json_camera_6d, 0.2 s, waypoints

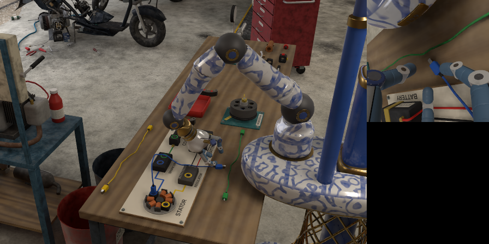R 119 129 1636, 61 55 56, -73 68 13, 41, tips 0 -28 146, 25 14 147, -25 15 147. Base. Camera 1857, 0 -86 -51
{"arm": {"position": [0.119, 0.129, 1.636], "rotation": [0.312, 0.486, -0.816, -0.725, 0.677, 0.126], "gripper": 0.041, "thumb": [0.000, -0.028, 0.146], "index": [0.025, 0.014, 0.147], "middle": [-0.025, 0.015, 0.147]}, "base": [0.000, 0.000, 0.000]}

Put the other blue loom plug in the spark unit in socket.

{"arm": {"position": [0.122, 0.136, 1.641], "rotation": [0.261, 0.528, -0.808, -0.753, 0.635, 0.171], "gripper": 0.035, "thumb": [0.000, -0.026, 0.146], "index": [0.022, 0.012, 0.146], "middle": [-0.022, 0.013, 0.146]}, "base": [0.000, 0.000, 0.000]}
